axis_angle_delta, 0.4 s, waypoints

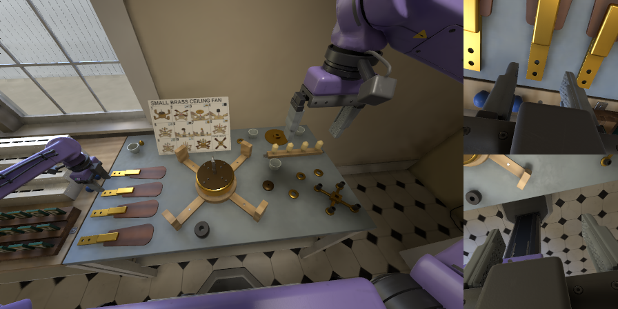R 372 -203 461, 0 0 -100, 0 -100 0, 94. L 528 518 96, 0 -1 -100, -100 -2 0, 52. Base. Camera 128 -6 676, 66 -6 -74, -9 -100 0

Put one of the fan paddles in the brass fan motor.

right position: 0.0 0.0 0.0
left position: 0.4 -5.3 -6.2; rotation: 0.19 -0.04 -0.98 0.1
base: 0.0 0.0 0.0
